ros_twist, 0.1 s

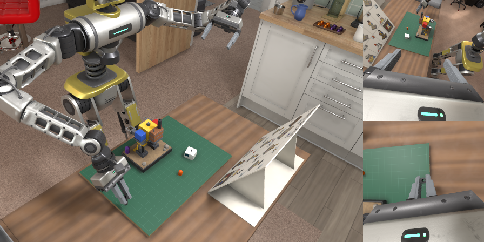R 509 -380 870, 52 6 -85, 11 -99 0, 12. L 384 271 1142, 3 -80 -59, -100 -4 0, 110. Base. Camera 920 -766 1666, -41 65 -64, 79 60 10

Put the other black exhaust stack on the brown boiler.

right_twist: {linear: {x: -0.010, y: 0.021, z: 0.229}, angular: {x: 0.00, y: -0.01, z: 0.12}}
right_gripper: {position: 0.000}
left_twist: {linear: {x: 0.000, y: 0.000, z: 0.000}, angular: {x: 0.00, y: 0.00, z: 0.00}}
left_gripper: {position: 0.110}
cmd_vel: {linear: {x: 0.000, y: 0.000}, angular: {z: 0.00}}
